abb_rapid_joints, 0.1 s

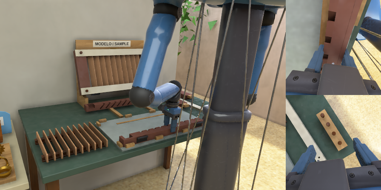R joints 38 -7 128 19 -95 -32, 420 -389 181, 52 0 -85, 0 -100 0, 94. L joints -42 -34 125 0 -92 -26, 187 124 30, -1 2 -100, -92 -38 0, 45. Torso joints 776. Base. Camera -903 494 558, 94 -19 -30, -18 -98 5
T_ROB_R: MoveAbsJ [37.9,-7.3,127.8,18.8,-94.5,-32.2], vmax, fine, tool0;
T_ROB_R: g_MoveTo 94.0;
T_ROB_L: MoveAbsJ [-41.6,-34.2,124.8,-0.5,-91.6,-25.9], vmax, fine, tool0;
T_ROB_L: g_MoveTo 44.9;
Set_torso [775.6];
Set_base [0.0,0.0,0.0];

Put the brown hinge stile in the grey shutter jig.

T_ROB_R: MoveAbsJ [37.9,-7.3,127.7,18.8,-94.5,-32.3], vmax, fine, tool0;
T_ROB_L: MoveAbsJ [-41.8,-34.0,124.5,-0.4,-91.6,-25.7], vmax, fine, tool0;
T_ROB_L: g_MoveTo 61.9;
Set_base [0.1,0.1,0.0];
